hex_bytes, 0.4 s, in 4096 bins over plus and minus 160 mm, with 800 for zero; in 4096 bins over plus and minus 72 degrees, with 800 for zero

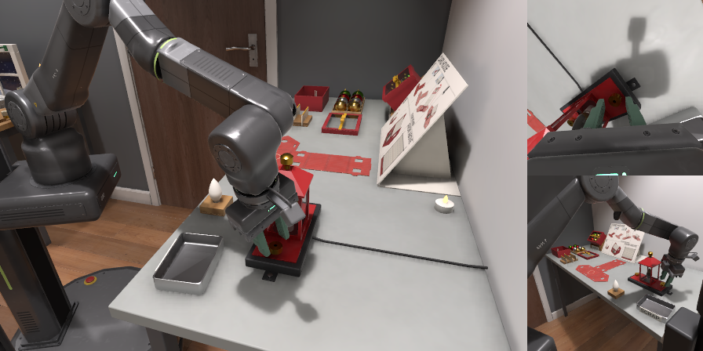R 3 392 488, 17 95 26, -74 29 -60, 37. Base. Camera 451, -2 47 88, 100 4 0

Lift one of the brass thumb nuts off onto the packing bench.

7E97FB8AA80180180FA95800800800
